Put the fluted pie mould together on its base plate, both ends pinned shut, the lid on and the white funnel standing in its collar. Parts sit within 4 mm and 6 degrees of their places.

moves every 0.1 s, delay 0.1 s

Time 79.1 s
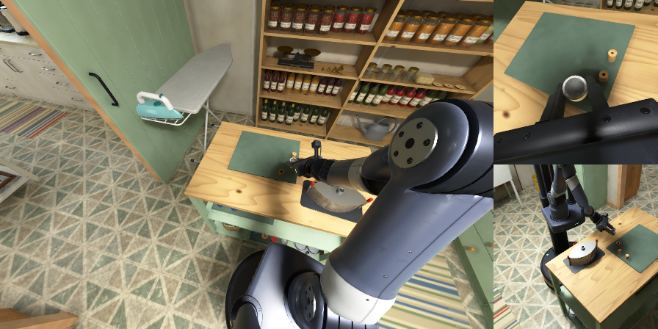C554 R555645355474568569593499536033e560531272

R538488465500507500500
R539489464500508500500
R538490464500508500500
R539490464500507500500
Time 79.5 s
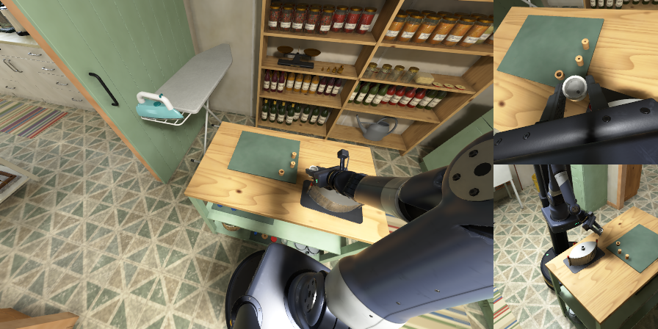C554 R571640340482567572597500525033e562527258

R539492464500507500500
R539497464499506500500
R539502464499505500500
R535507468500504500500
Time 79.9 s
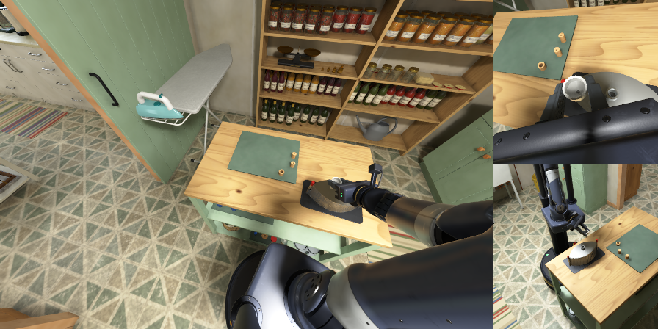C554 R588637324488567573599500516033e563526250

R529510474
R521511480
R515509486
R508505493
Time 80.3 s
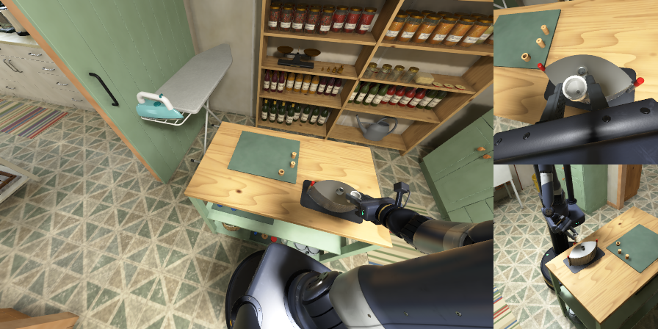C554 R599641313490567573599500513033e571528250

hold
hold
R500500500500501500500
hold
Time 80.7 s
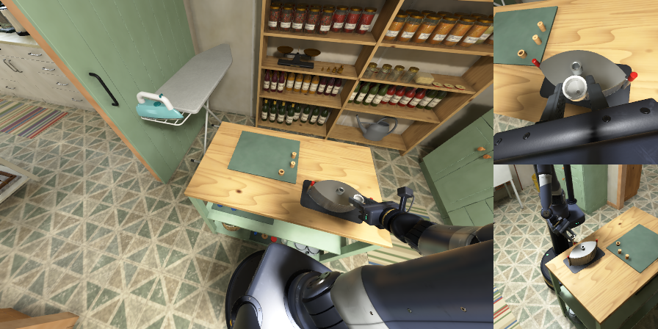C554 R600642313490567573599500513033e572528250

R499500504
R499500512
R498500520
R497500526
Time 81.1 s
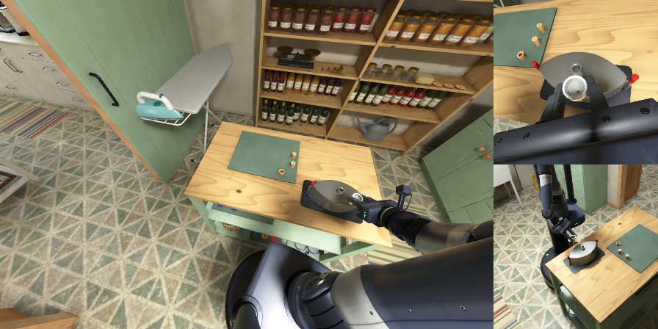C554 R600642316491567573599500512033e572528253

R497500528
R497500526
R498503519
R499506512
